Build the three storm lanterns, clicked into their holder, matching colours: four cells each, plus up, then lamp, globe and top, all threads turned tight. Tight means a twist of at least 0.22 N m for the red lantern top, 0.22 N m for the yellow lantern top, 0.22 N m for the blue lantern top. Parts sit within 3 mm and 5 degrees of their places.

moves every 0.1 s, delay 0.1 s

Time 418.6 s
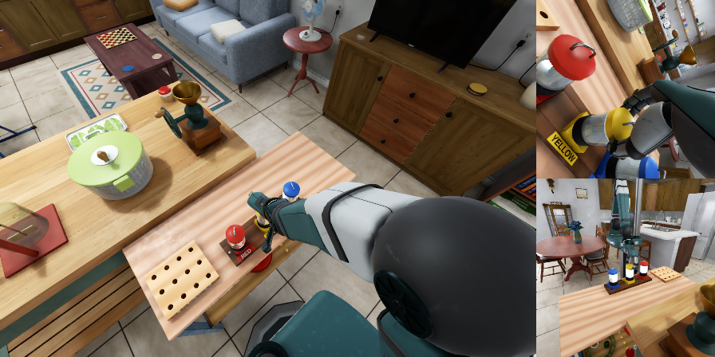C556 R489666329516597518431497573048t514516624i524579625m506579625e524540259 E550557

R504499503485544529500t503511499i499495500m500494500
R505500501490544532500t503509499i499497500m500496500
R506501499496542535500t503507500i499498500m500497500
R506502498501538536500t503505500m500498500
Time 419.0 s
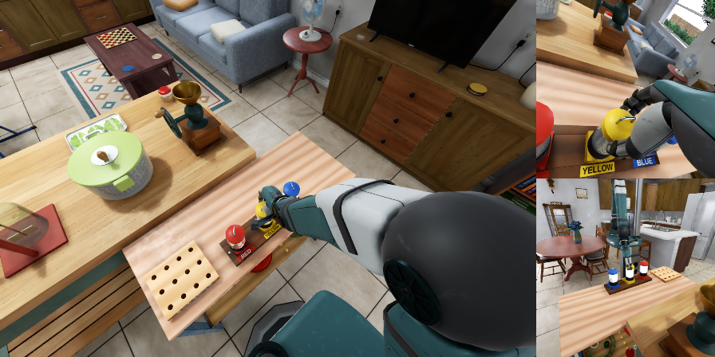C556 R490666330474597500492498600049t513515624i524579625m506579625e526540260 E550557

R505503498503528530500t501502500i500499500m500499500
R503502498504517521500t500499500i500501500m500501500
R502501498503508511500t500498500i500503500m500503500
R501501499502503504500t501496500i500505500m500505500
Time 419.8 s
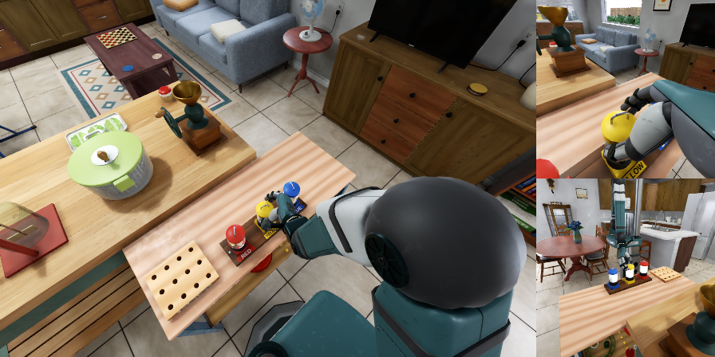C556 R491666329441578520530498596062t515508625i524585626m507585625e526543266 E550557

R499499500498495493500
R498498501496488484500
R496497502497477473500
R494497503498467466500
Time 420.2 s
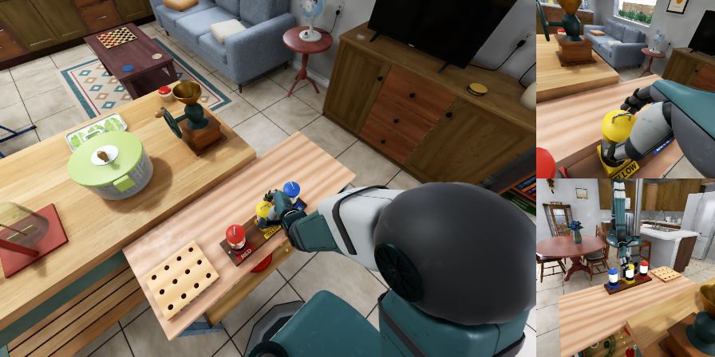C556 R490666330459591507510497599062t515508624i524585626m507585625e526541262 E550557

R494497502502460465500
R494498500507457467500
R495499497512456470500
R495500496517456472500
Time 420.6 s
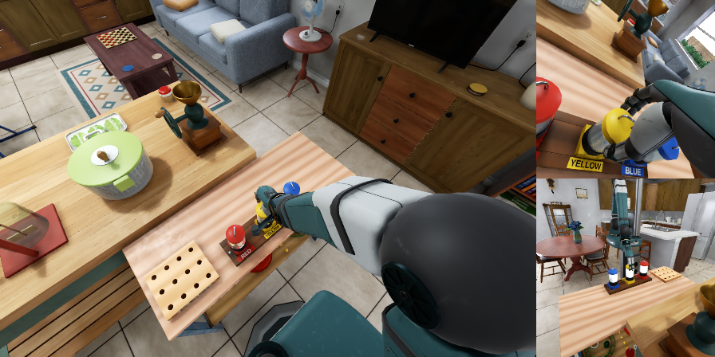C556 R490666330501600503456498590062t515508624i524585626m507585625e526540260 E550557

R497502494523458475500
R497503493527462477500t500505500i500496500m500495500
R499503494524472483500
R500502496517483490500i500496500m500495500
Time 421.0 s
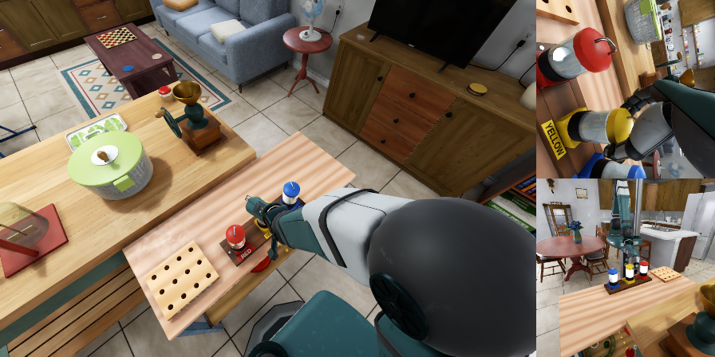C556 R489666329523586545412498548057t515511625i524583626m507583625e523540259 E550557

R500500500503497498500t500505500m500498500
R500499502489510506500t501522497i499490499m499490498
R501497505479523515500t503538490i499482497m499483495
R501497506474534521500t504537489i498482497m499483495
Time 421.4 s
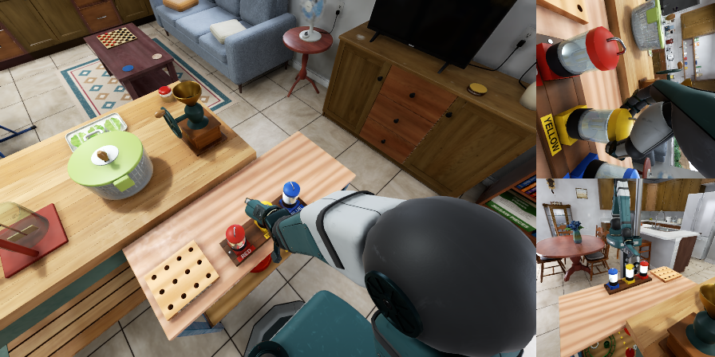C556 R489666329523588542414498550050t514515624i524580625m506580625e523540260 E550557

R502497506475541525500t504532492i498482497m500484496
R504498506480544527500t503524495i498487498m500488498
R505499504485544530500t502515497i499491499m500492499
R506500502490544532500t501511498i499494499m500494500
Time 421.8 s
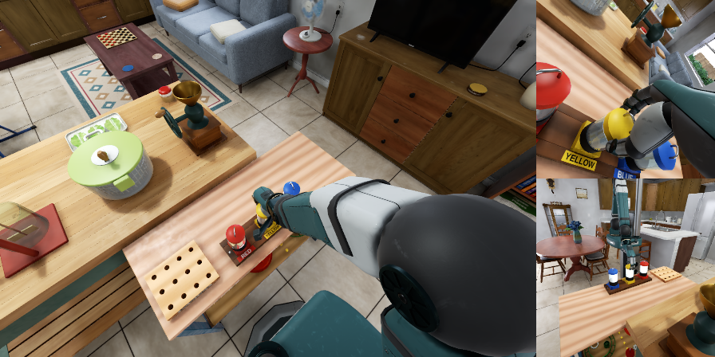C556 R490666330499600502459498591048t515515625i524579625m506578624e526540260 E550557

R506502499496542535500t501509499i499495499m500496500
R507503498501538536500t500506500i499497500m500498500
R506502497503528530500t500502500i500499500m500499500
R504502498503516520500t500499500i500501500m500501500
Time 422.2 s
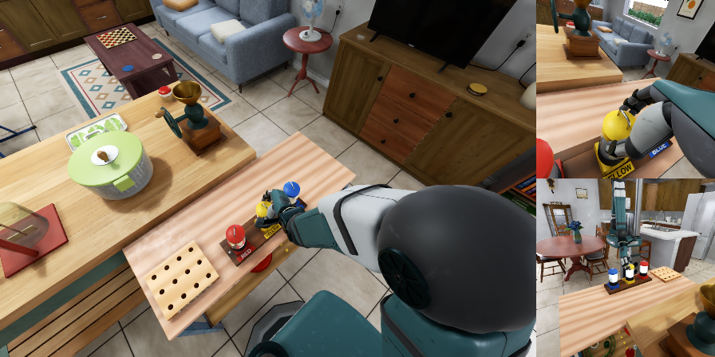C556 R490666330451587511519498598050t515514624i524580626m506579625e527541263 E550557

R502500499501503504500t500498500i500502500m500503500
R499499501498491488500t500496500i500504500m500505500
R496498502497477474500t500494500i499506500m500506500
R494497502498466466500i499503500m500503500
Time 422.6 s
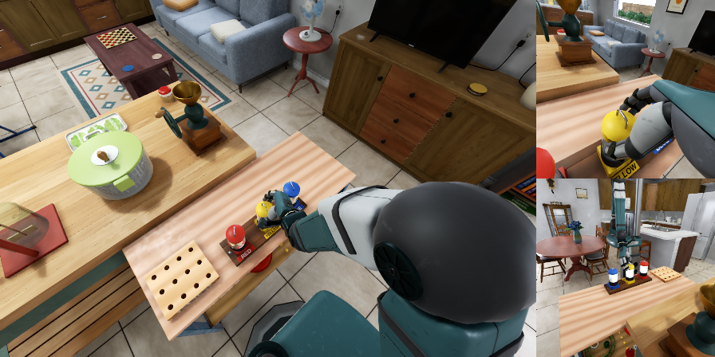C556 R490666330453588510516497599057t515511624i524583626m506583625e526542264 E550557

R494497501502460465500t500498500
R494498500507458467500t500501500i500499500
R495499498512457470500
R495500496517456472500
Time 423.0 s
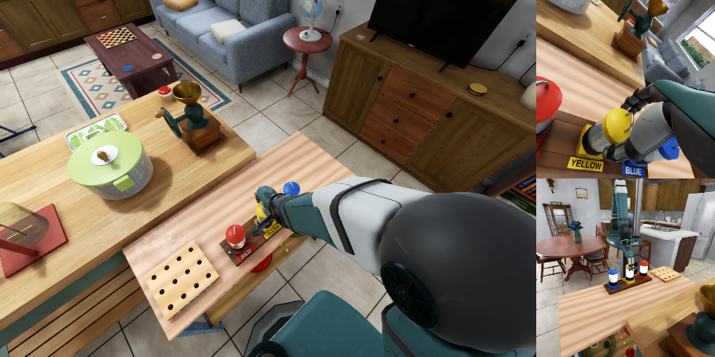C556 R490666330501600503456497590062t515508624i524585626m506585625e526540260 E550557

R497502494523458474500
R497503494527462477500t500505500i500496500m500495500
R499502495524472483500
R499501496517483490500i500496500
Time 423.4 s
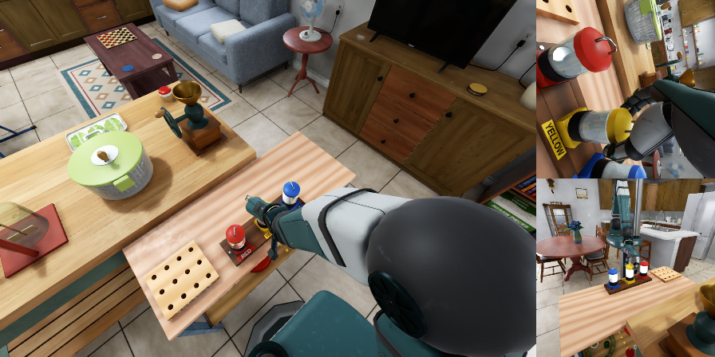C556 R489666329523586545412498548057t515511625i524583626m506582625e523540260 E550557

R500500499503497498500t500505500m500498500
R501499502489510506500t501519497i499492499m500492498
R501498504479523514500t502531493i499485498m500485497
R501497506473534521500
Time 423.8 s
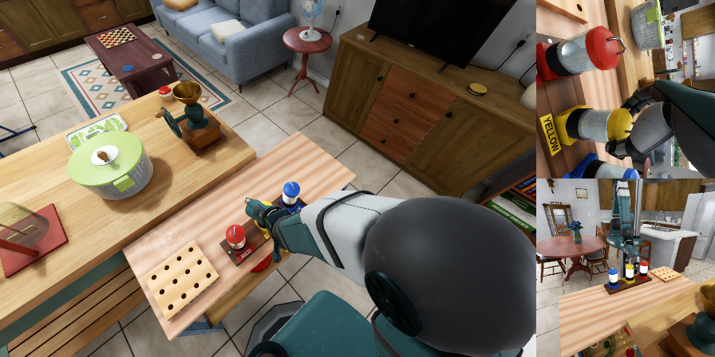C556 R490666329523588543414498550049t515516624i524580625m506580625e523540260 E550557

R502497506475541525500t502524495
R504498505480543527500t502516498i499491499m499491499
R505499502485544529500t502512498i499493499m499493499
R506501501490544532500t502509499i500495500m499495500
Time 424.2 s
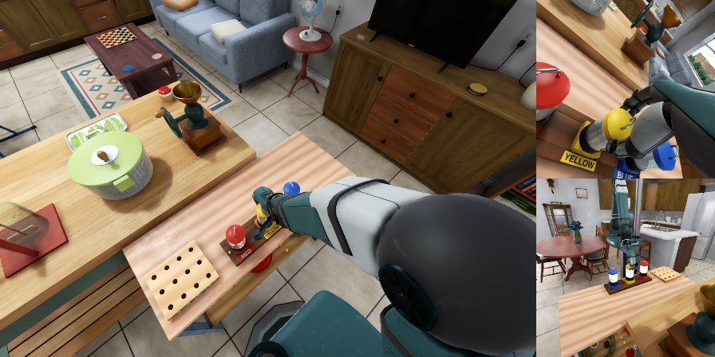C556 R490666330498600502459498591048t514515624i524579626m507579625e525540260 E550557

R506502499496542535500t502507499i500496499m500496500
R506502497500538536500t501505500i500498500m500497500
R505503497503528530500t501502500i500499500m500499500
R504502497504517521500t500499500i500501500m500501500
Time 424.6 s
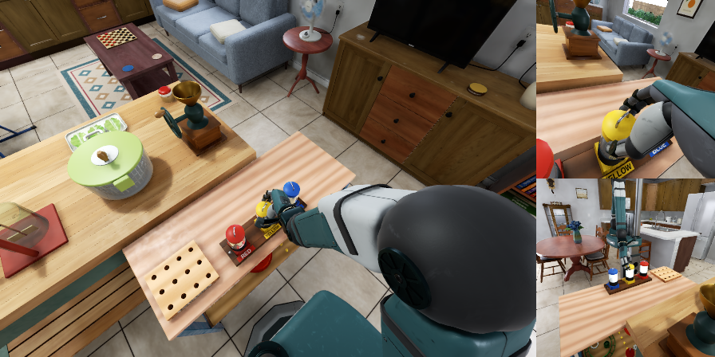C556 R490666330451587511519498598050t515514624i524580626m506579625e526541263 E550557

R502501498503508511500t500497500i500503500m500503500
Rt500495500i499504500m500505500
Rt500494500i499505500m500505500
Rt500497500i500502500m500502500
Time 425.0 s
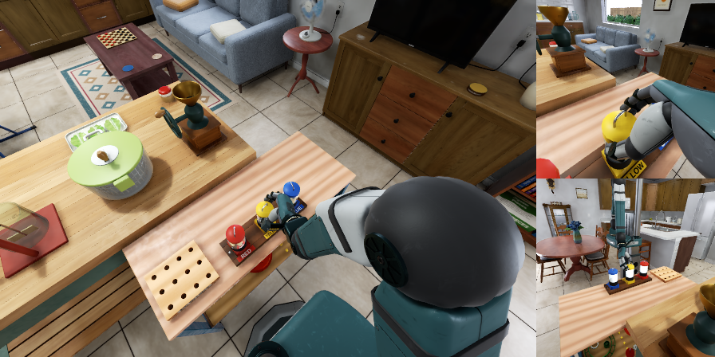C556 R490666329441578520530498596058t515510624i523583626m506584625e525543266 E550557

R500500500500499499500
R500499501498495493500t501500500
R498498502496488484500
R496497502497477474500
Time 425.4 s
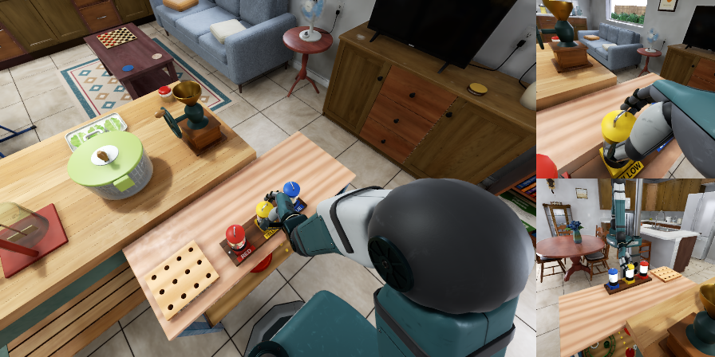C556 R491666329447583515524498597061t515508624i524585626m506585625e526543265 E550557

R494497502498467466500
R494497502502460465500
R494498500507457467500
R495499497512456470500
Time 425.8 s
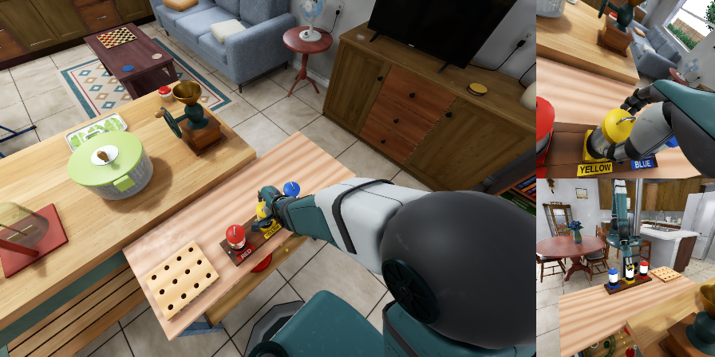C556 R490666330490599500472497596061t515508624i524585626m506585625e526540261 E550557

R495500496517456472500
R497502494523458475500
R497503493527462477500t500505500i500496500m500495500
R499503494524472483500
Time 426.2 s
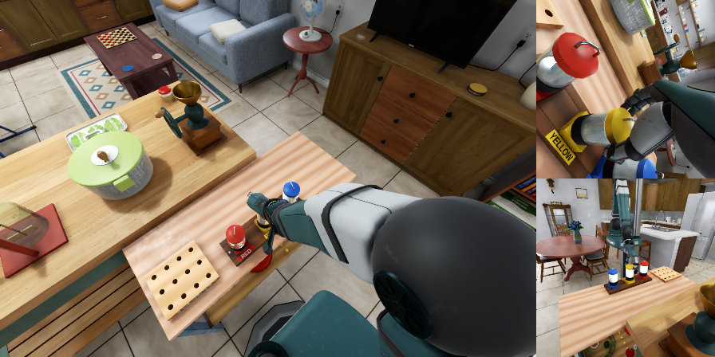C556 R490666329521592533419497559061t515508624i524585626m506584625e524540259 E550557

R500502497517483490500t500505500i500496500
R500500500503497498500t500504500i500499500
R500499501489510506500t501517498i499493499m500492498
R501497504479523514500t502529494i499487498m500486496
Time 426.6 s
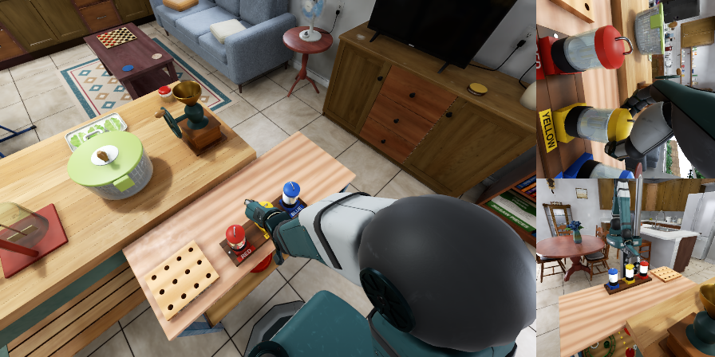C556 R489666329523583551410498543052t515514625i524580626m506581625e522541260 E550557

R501497506474534521500
R502497505475541525500t503522496m500487498
R503498504480543527500t503516497i499492499m500491499
R504499503485544529500t503511499i499494500m500493500
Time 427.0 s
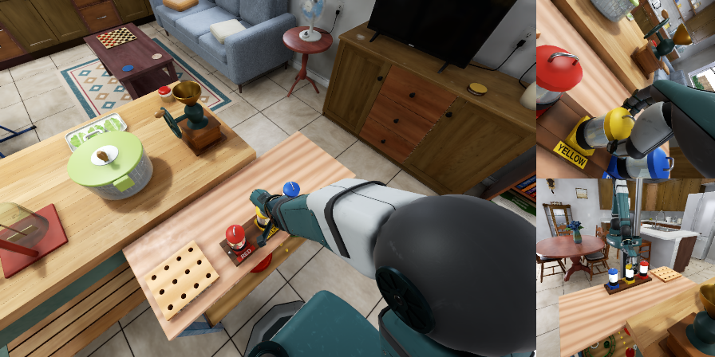C556 R490666329508599508445498583048t513516624i524578625m506579624e525540260 E550557

R506500501490544532500t504509499i499496500m500495500
R506501499496542535500t504507499i499497499m500497500
R506502497501538536500t503505500i500498500m500498500
R505502497503528531500t501502500i500499500m500499500
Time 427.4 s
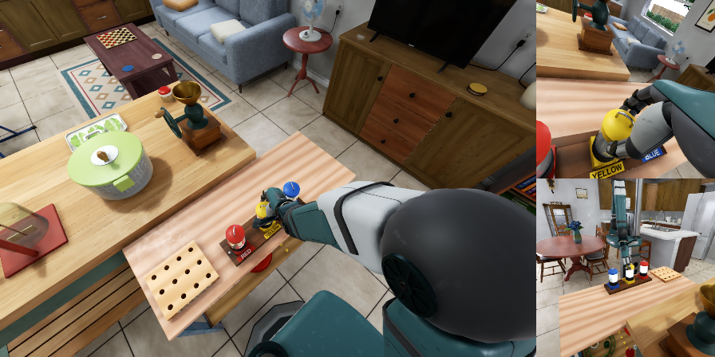C556 R490666330462592505506497600050t514514624i524579625m506579625e526540261 E550557

R503502498504517520500t499500500i500500501m500501500
R500500500501503504500t500498500i500502500m500503500
R498499501498491489500t500496500i500504500m500505500
R496498502497478475500t501494500i500505499m501506500
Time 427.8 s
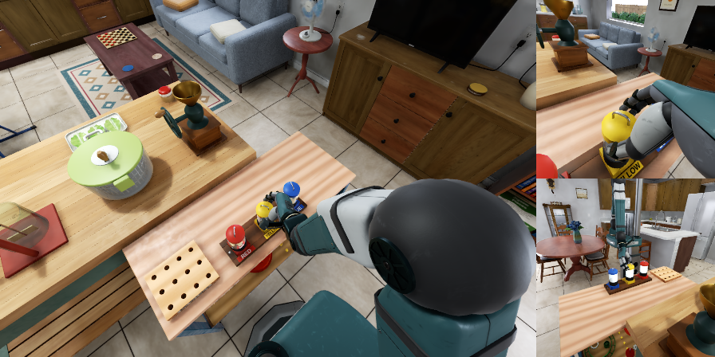C556 R490666330449585513521498598056t513512624i524582626m506582625e526542264 E550557

R495498502498466466500t502496500i500503499m501503500
R494497501502460464500t502499500
R494498500507457467500
R495499498513456470500
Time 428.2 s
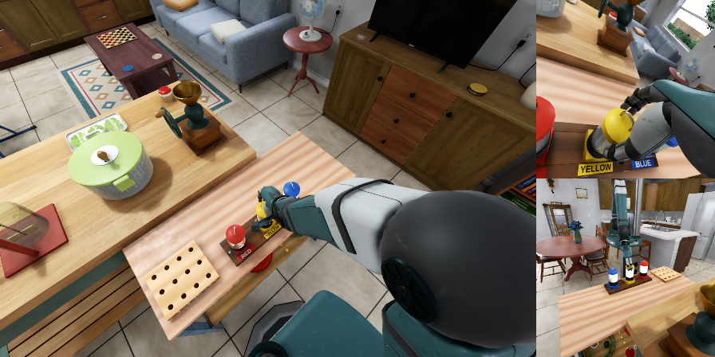C556 R490666330490599500472497596062t515508624i524585625m507585625e526540261 E550557

R495500496517456472500
R497502494523458474500
R497503493527462477500t500505500i500494500m500495500
R499502494524472483500
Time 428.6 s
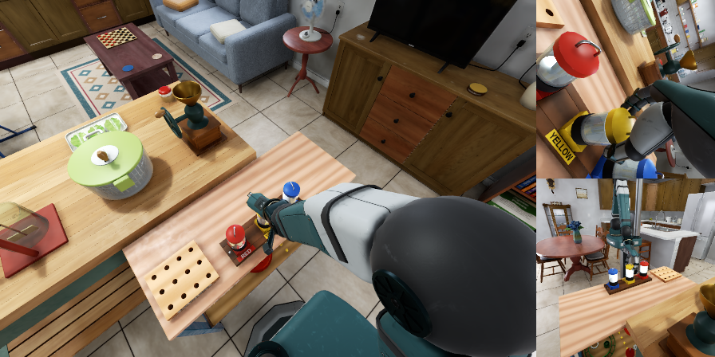C556 R490666329521592534419497558061t515509624i524585625m507585625e524540260 E550557

R499501496517484490500t500505500m500495500
R500501499503497498500t501512499i499495500m500495499
R500499502489510506500t502527495i499488499m499488497
R501498505479524514500t503536490i498483497m499484495
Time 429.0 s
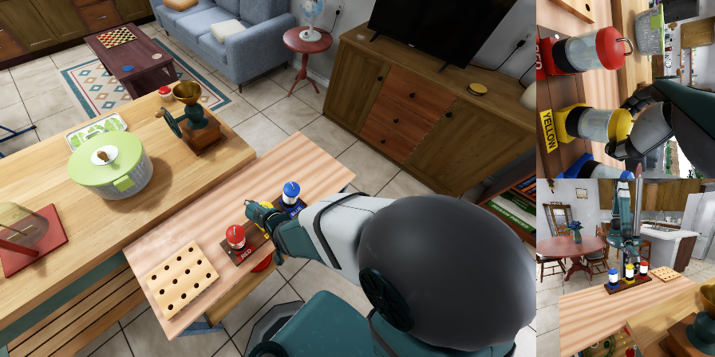C556 R489666329523583551410499543051t515514624i524580625m507581625e522541260 E550557

R502497507473535521500t502529493i499486498m499487497
R502497506475541525500t503524495m500488498
R503498505480543527500t503516498i499490499m500491499
R504500503486543529500t503511499i499493500m500494500
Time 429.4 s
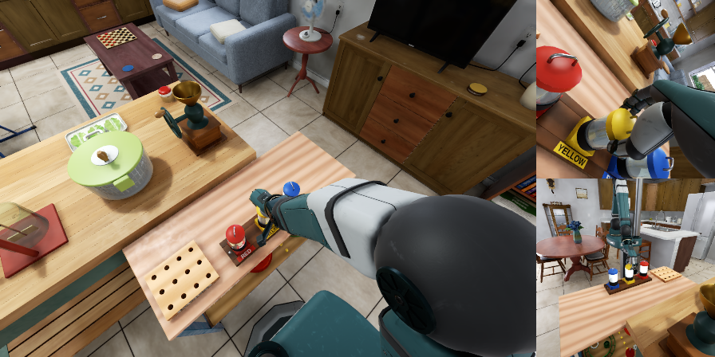C556 R490666329508599508445498583048t513516624i525578625m506580624e525540260 E550557

R506502501491544532500t503508499i498495499m500495500
R506502498496542535500t502507499i499497499m500497500
R507503497500538536500t501504500i499498500m500498500
R506503498503528530500t500502500i500499500m500499500
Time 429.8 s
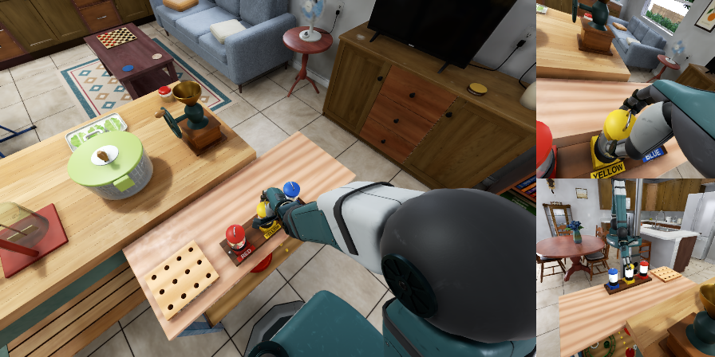C556 R490666329456589508514498599049t515515624i524578625m506579625e526541263 E550557

R504503498504517521500t499499500i500501500m500501500
R502502498503508511500t499497500i500503500m500503500
Rt500495500i500505500m500505500
Rt500494500i500506500m500506500
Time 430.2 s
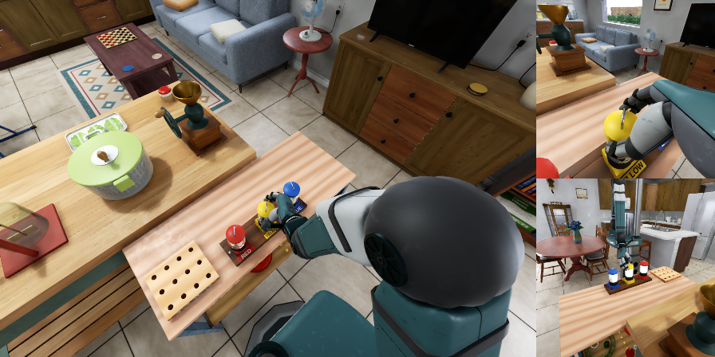C556 R491666329441579519530499596054t514512624i524581625m506582625e526544266 E550557

Rt501497500m500502500
Ri500501500
hold
R500499500500499499500
R499499501498495493500
